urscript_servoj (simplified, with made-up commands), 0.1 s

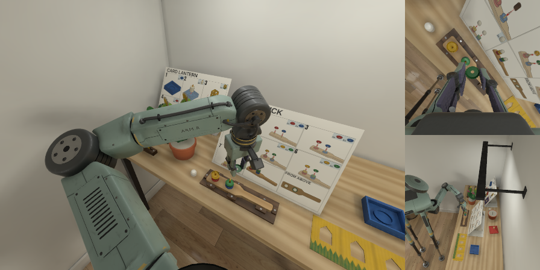R joints -50 100 66 130 -103 -96 -101, 589 -113 139, 18 -6 -98, 31 -94 12, 29. Torso joints 603. Base. Camera 242 1 545, 78 0 -62, 0 -100 0
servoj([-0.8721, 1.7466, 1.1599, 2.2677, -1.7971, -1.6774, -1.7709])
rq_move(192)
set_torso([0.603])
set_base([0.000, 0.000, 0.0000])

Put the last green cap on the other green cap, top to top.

servoj([-0.8591, 1.7028, 1.2574, 2.2073, -1.8061, -1.7038, -1.6672])
rq_move(213)
set_torso([0.604])
